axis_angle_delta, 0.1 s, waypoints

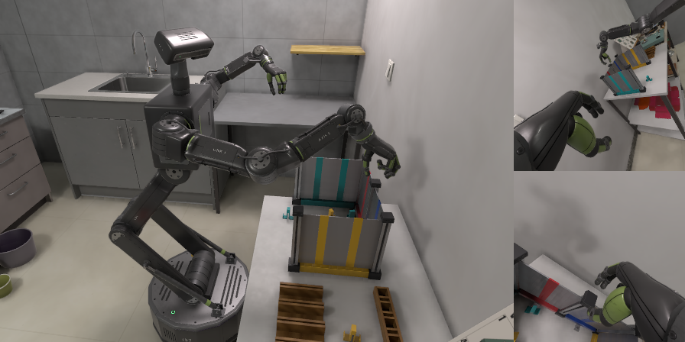R 701 -178 264, 3 -1 -100, 100 -3 3, 44, tips 15 17 125, 24 76 125, 6 76 125, -10 40 66, -21 39 60. L 341 425 337, 22 -26 -94, -60 72 -35, 44, tips 15 -17 124, 23 -76 125, 6 -76 125, -10 -40 66, -21 -39 60. Base. Camera 427 -1115 793, -10 86 -50, 99 12 0

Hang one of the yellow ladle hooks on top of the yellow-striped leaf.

right position: 0.0 0.0 -0.1; rotation: 0.09 0.46 0.88 0.5; gripper: 5.4; thumb: 0.0 -1.8 0.1; index: -0.5 1.9 0.1; middle: -0.1 -2.5 -2.0; ring: 0.0 0.0 0.0; little: 0.1 0.0 0.0
left position: 0.1 0.0 0.0; rotation: -0.11 -0.59 0.80 0.3; gripper: 4.5; thumb: 0.0 0.0 0.0; index: 0.0 0.0 0.0; middle: 0.0 0.0 0.0; ring: 0.0 0.0 0.0; little: 0.0 0.0 0.0
base: 0.0 0.0 0.0
